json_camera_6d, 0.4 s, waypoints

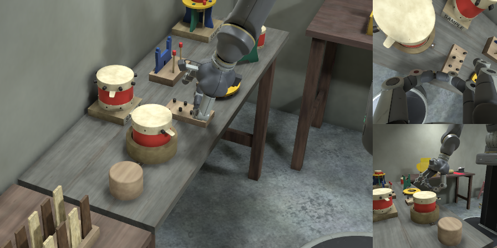R 26 -42 1645, -35 61 71, 3 -75 66, 3, tips 0 -15 157, 30 98 175, 0 12 159, -30 94 176. Camera 1021, 3 -81 -58
{"arm": {"position": [0.026, -0.042, 1.645], "rotation": [-0.936, -0.251, -0.245, 0.030, -0.753, 0.658], "gripper": 0.003, "thumb": [0.000, -0.015, 0.157], "index": [0.030, 0.098, 0.175], "middle": [0.000, 0.012, 0.159], "ring": [-0.030, 0.094, 0.176]}}

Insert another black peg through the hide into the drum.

{"arm": {"position": [0.038, -0.021, 1.591], "rotation": [-0.682, -0.574, -0.453, 0.225, -0.755, 0.617], "gripper": 0.000, "thumb": [0.000, -0.003, 0.151], "index": [0.030, 0.098, 0.175], "middle": [0.000, -0.008, 0.148], "ring": [-0.030, 0.094, 0.176]}}
